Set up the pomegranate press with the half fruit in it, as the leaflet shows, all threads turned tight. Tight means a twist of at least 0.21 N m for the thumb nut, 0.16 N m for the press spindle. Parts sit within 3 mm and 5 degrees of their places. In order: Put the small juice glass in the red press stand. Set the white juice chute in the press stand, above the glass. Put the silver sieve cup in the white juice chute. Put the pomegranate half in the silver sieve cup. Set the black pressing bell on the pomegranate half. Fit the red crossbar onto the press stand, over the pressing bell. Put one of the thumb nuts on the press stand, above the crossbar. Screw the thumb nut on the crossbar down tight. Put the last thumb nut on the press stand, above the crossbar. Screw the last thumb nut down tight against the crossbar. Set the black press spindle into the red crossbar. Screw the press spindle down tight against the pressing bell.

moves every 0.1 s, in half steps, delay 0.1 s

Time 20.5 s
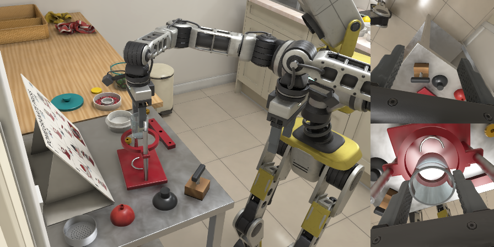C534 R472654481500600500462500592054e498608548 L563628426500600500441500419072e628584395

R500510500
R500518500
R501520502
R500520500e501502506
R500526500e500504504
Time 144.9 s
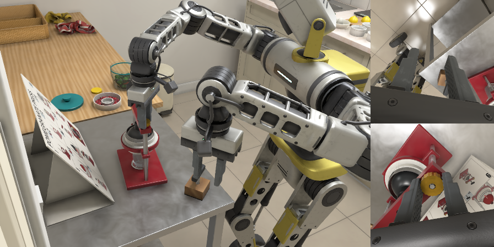C534 R479644462500600500453500412027e506587529 L519630394500600500410500544036e586595376

R500500500500610500500
R500498500500606500500
R500498500500592500500
R500498500500574500500
R500498500502544499500
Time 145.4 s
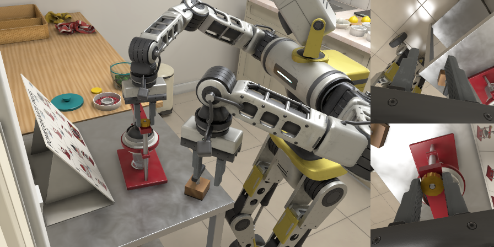C534 R479644462500600500402500481029e508584528 L519630394500600500410500544036e586595376

hold
R500500500
R500500500500502500491
hold
R500500500500502500517
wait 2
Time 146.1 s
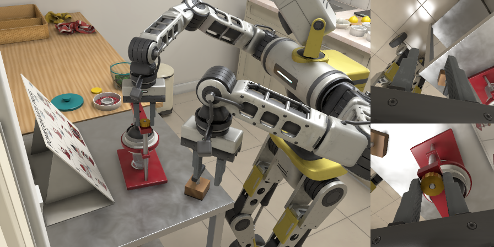C534 R479644462500600500401500488043e508584528 L519630394500600500410500544036e586595376

hold
R500496500
R500480500
R504462498500494500500
R515454490498470501500
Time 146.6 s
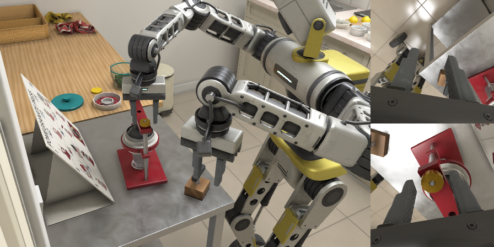C534 R479640462500600500401500487046e509583528 L519630394500600500410500544036e586595376

R530462480500446500500
R539494474500428500500
R541526471500418500500
R544542476500416500500
R545544482500416500500e496514496
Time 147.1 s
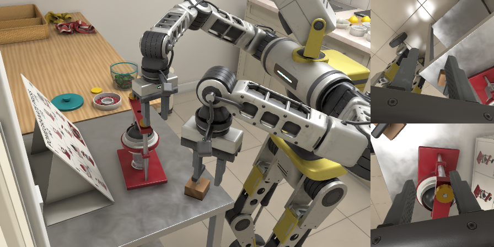C534 R489640456500600500431500428046e509584525 L519630394500600500410500544036e586595376

R547544490500414500500
R545546496500414500500
R544546498500416500500
R545546500500416500500
R546546502499416498500
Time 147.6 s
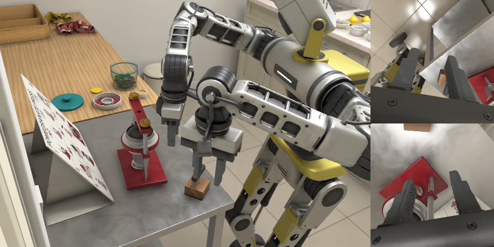C534 R501652454499600500504500400046e507589525 L519630394500600500410500544036e586595376

R543546501499416498500
R543546501500416500500
R542548499500416500500
R542548499500416500500
R539546498500422500500
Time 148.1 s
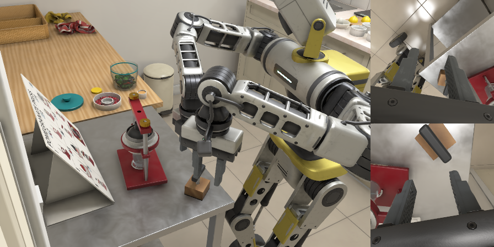C534 R513665454500600500575500434046e504597524 L519630394500600500410500544036e586595376

R529538499500442500500
R518528500500466500500
R507516501500484500500
hold
hold
